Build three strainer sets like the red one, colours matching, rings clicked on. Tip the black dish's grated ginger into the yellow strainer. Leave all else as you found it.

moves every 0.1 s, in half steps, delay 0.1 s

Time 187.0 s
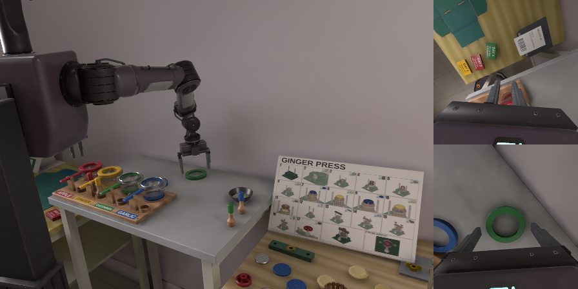C520 R469659598501600500595499531110e472546535 L335639615500600500589500546024e282531578

R500518496
R498510496501500502474
R499504498
hold
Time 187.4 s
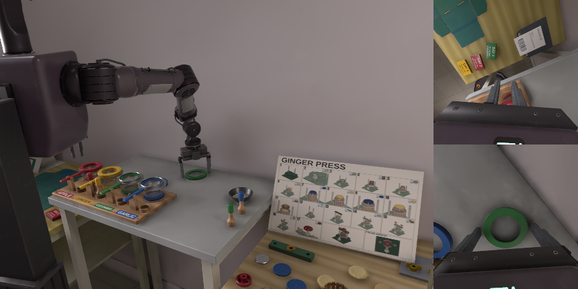C520 R469663598500600500595500531110e471549536 L335639615500600500589500546024e282531578

hold
hold
hold
hold
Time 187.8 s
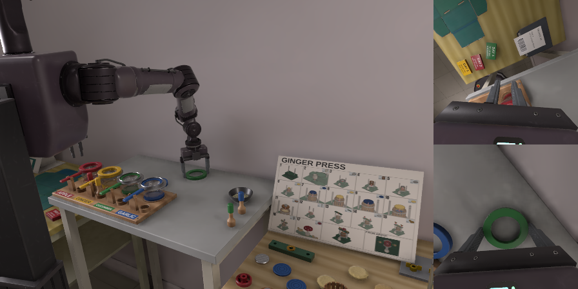C520 R470663598500600500595500531096e471549536 L335639615500600500589500546024e282531578

R498498496
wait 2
R498482496
R492464493
R471452481
R448448467e517460489
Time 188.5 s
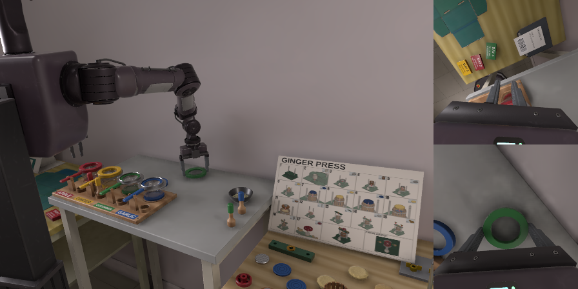C520 R469660598500600500595500531096e472547535 L335639615500600500589500546024e282531578

R433448459e517464489
R424452455
R422456454
R419460453
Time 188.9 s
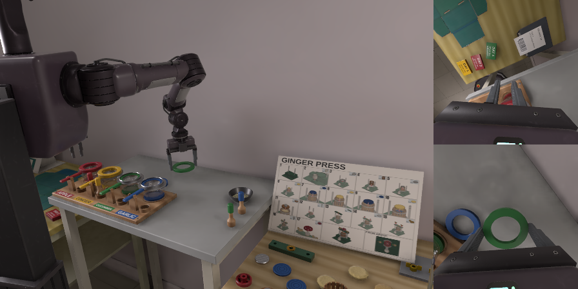C520 R455649590500600501595500531096e478539530 L335639615500600500589500546024e282532578

R419464453
R418468451
R418470451e484486517
R416472452e480488523 Le505506502
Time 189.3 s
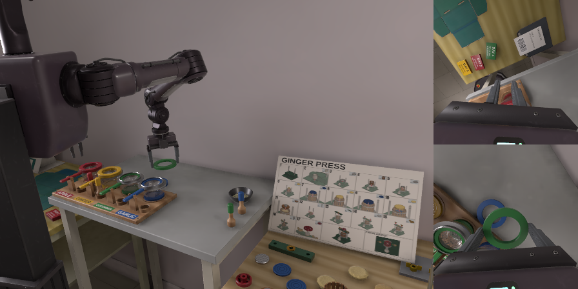C520 R437641579500600500595500531096e479536528 L335639615500600500589500546024e282532578

R416478452
R415484448
R417490454
R427504456
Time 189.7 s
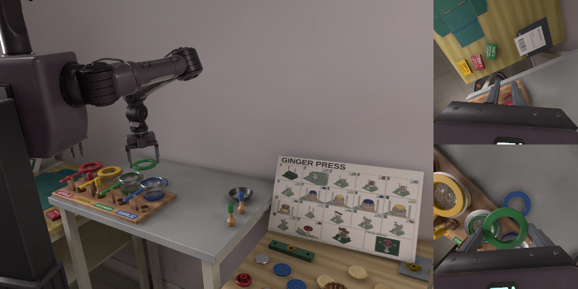C520 R418636569500600501595500531096e475535533 L335639615500600500589500546024e282532578

R449516469
R473524482
R492516493
R500506496
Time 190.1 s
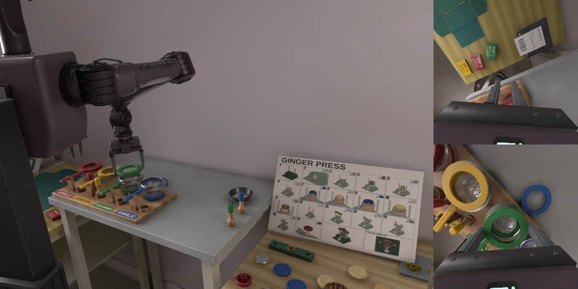C520 R406639562500600500595500531096e469539539 L335639615500600500589500546024e282532578

hold
hold
hold
hold
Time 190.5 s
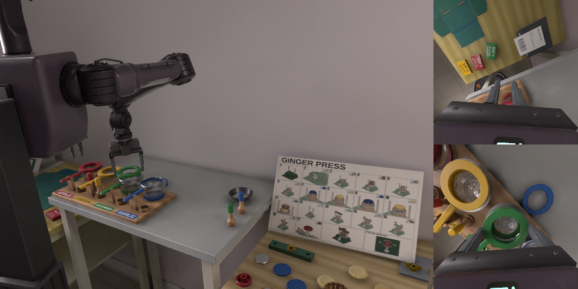C520 R406640562500600500595500531096e469539539 L335639615500600500589500546024e282532578

R502498499
hold
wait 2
R501506497
R501514497e494500505
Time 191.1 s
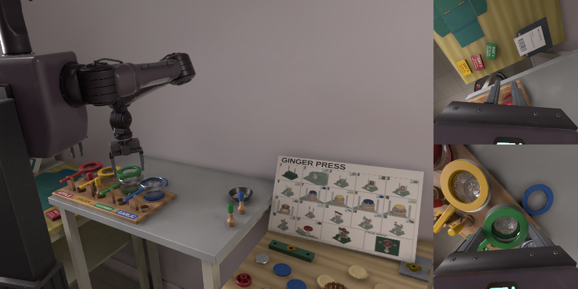C520 R407640562500600500595500531096e469539539 L335639615500600500589500546024e282532578

R501518497499500498500e491502509
R501516497
R501514497
R499510498
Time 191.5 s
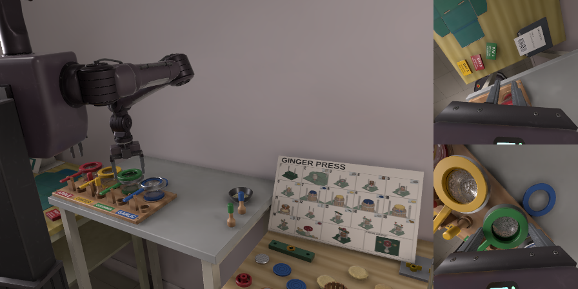C520 R407643562501600500595499531096e467540540 L335639615500600500589500546024e282532578

R500510496
R500510496
R503514496
R503522496
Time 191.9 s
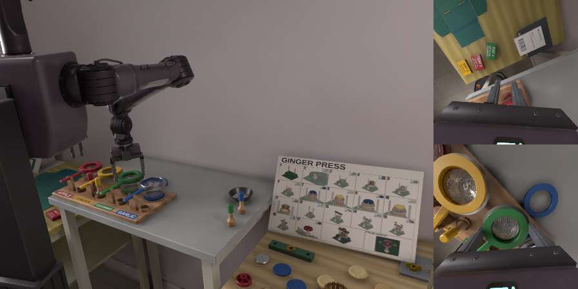C520 R406645562500600500595500531096e467541540 L335639615500600500589500546024e282532578

R503528496
R503532496
R503532496
hold
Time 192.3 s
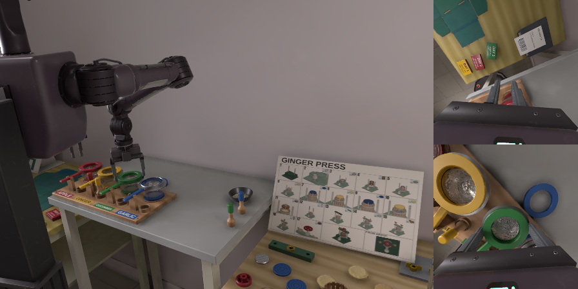C520 R406646563501600500595499531097e467542540 L335639614500600500589500546024e282532578

hold
hold
R503516496
R502504495
R502494495
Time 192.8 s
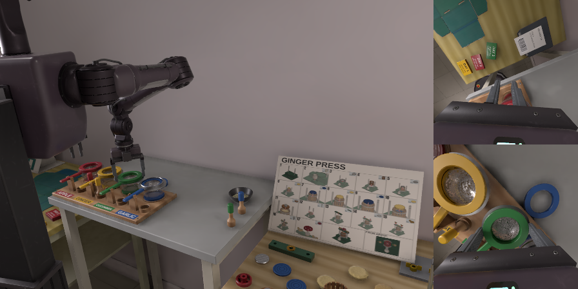C520 R406646563500600500595500531096e467542540 L335639615500600500589500546024e282532578

R502486495
R500486496
hold
hold
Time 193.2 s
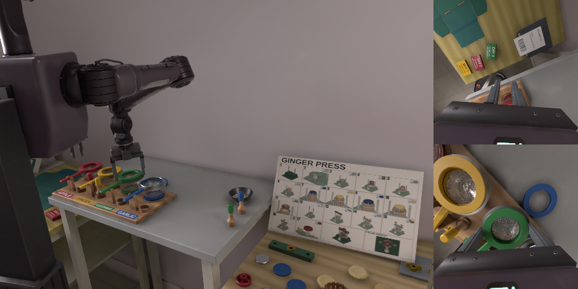C520 R407645563501600500595499531096e467541540 L335639615500600500589500546024e282532578

hold
hold
R501506497
R501510497500500500514
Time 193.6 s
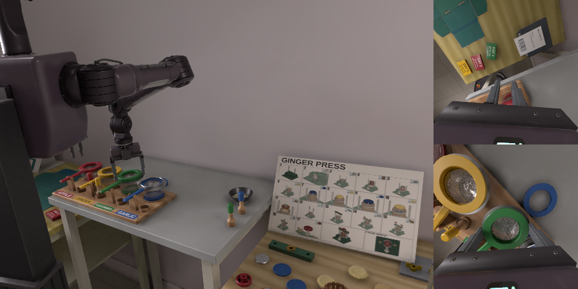C520 R407644562501600500595499531096e467541540 L335639615500600500589500546024e282532578

R501506497
R501502497
hold
hold
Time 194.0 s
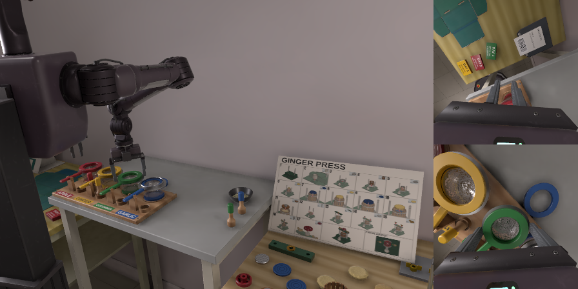C520 R407646562501600500595499531110e467542540 L335639615500600500589500546024e282532578

hold
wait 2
R501484497500502500500
R502464499500506500500
R510444506501514502500e513466489 Le506504504
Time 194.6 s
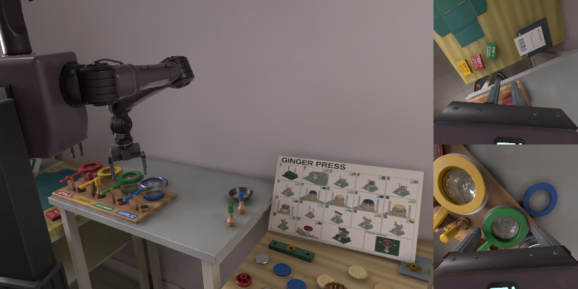C520 R407644562501600500596499529110e467542540 L335639615500600500589500546024e282532578

R523430515500526500500
R543434533500530500500
R558454545500530500500
R565488551500532500500
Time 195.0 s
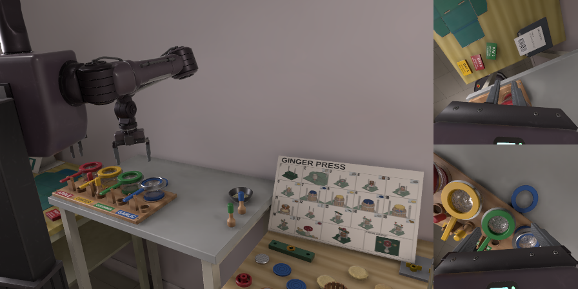C520 R413630568500600500599500511110e472534536 L335639615500600500589500546024e282532578

R565524551500532500500
R552560539500530500500
R536580527502528499500e492540511
R520586514502520499500e485542514
